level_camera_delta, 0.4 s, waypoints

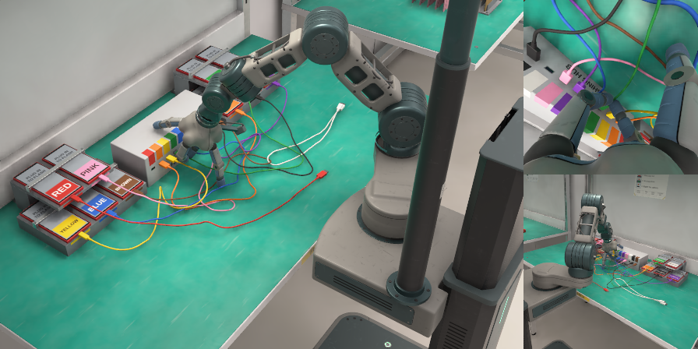R -192 1144 1438, -36 90 25, -57 0 -82, 0, tips 0 -7 157, 113 0 146, 0 9 158, -112 0 148. Base. Camera 1201, 0 64 77, 100 0 0

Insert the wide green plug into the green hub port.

R496500502500500500500t500523483i491500505m500465473r509500505
